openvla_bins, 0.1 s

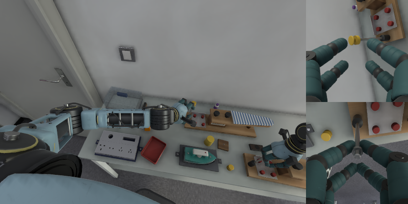R 497 252 576, -4 69 73, 94 28 -21, 2, tips 19 -8 131, 19 10 132, -19 6 130, -19 -6 130. L 161 40 623, 62 -7 78, -29 90 31, 25, tips 19 21 131, 19 -21 131, -19 -21 131, -19 21 131. Base. Head 23 52. Camera 1570, 0 -62 -79

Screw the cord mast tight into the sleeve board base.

126 126 129 127 152 157 0 128 128 128 128 128 128 128 128 128 128 128 128 128 128 128 128 128 128 59 128 128 128 128 128 128 128 128 128 128 128 128 128 128 128 128 128
